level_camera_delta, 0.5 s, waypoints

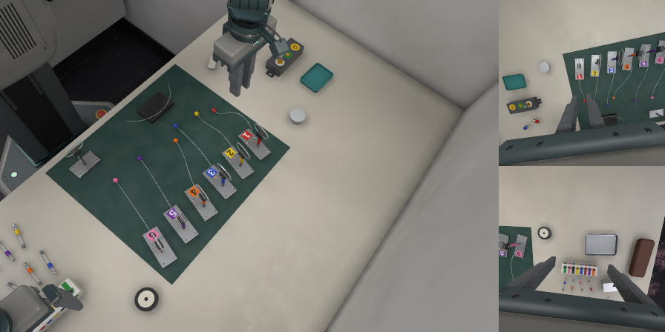R -284 719 9, 0 100 0, -69 0 -72, 128. L 43 682 514, 0 100 0, -66 0 -75, 21. Camera 869, 8 90 42, 100 -9 0

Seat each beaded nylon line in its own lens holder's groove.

R500500500500500500500 L443611549500503501500
